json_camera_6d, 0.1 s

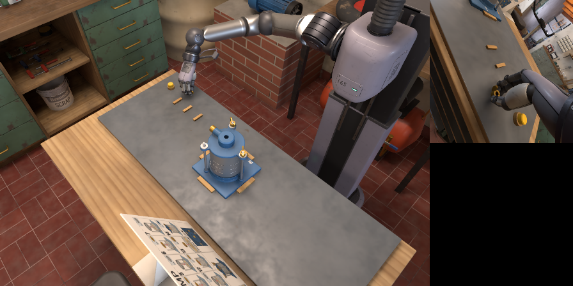R -96 -203 1273, 3 62 78, -42 72 -55, 7, tips 13 29 104, 20 50 105, 5 47 105, -8 34 49. Base. Camera 1755, -3 -62 -78
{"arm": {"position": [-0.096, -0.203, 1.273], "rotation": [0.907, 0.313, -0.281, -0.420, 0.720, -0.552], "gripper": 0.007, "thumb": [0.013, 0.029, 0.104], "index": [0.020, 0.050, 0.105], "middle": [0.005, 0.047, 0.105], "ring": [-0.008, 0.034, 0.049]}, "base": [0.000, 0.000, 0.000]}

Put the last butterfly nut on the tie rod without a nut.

{"arm": {"position": [-0.099, -0.201, 1.242], "rotation": [0.940, 0.249, -0.232, -0.339, 0.744, -0.575], "gripper": 0.000, "thumb": [0.014, 0.039, 0.101], "index": [0.019, 0.045, 0.104], "middle": [0.005, 0.042, 0.103], "ring": [-0.008, 0.035, 0.048]}, "base": [0.000, 0.000, 0.000]}
